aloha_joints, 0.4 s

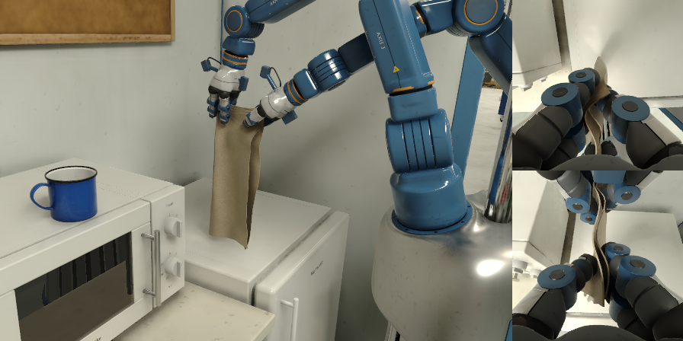R joints -71 55 0 86 101 -25 -1, 323 423 1202, 56 57 -60, 71 -71 -1, 0, tips 0 -11 118, 15 12 121, -15 10 120. L joints -31 13 -72 100 -6 49 99, 389 486 1210, 17 17 -97, 70 -71 -1, 0, tips 0 5 116, 19 -7 119, -18 -9 120. Torso joints 286. Camera -715 722 1426, 91 -27 -31, -27 -96 5
[-0.550, 0.233, -1.256, 1.741, -0.103, 0.864, 1.723, 0.00, 0.000, 0.005, 0.116, 0.019, -0.007, 0.119, -0.018, -0.009, 0.120, -1.232, 0.961, -0.002, 1.508, 1.765, -0.439, -0.013, 0.00, 0.000, -0.011, 0.118, 0.015, 0.012, 0.121, -0.015, 0.010, 0.120, 0.286]

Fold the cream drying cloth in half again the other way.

[-0.538, 0.349, -1.216, 1.749, -0.068, 0.828, 1.778, 0.00, 0.000, -0.011, 0.104, 0.015, 0.006, 0.111, -0.016, 0.008, 0.110, -1.225, 0.941, -0.096, 1.604, 1.585, -0.306, 0.212, 0.00, 0.000, 0.009, 0.104, 0.015, -0.006, 0.111, -0.015, -0.006, 0.111, 0.286]
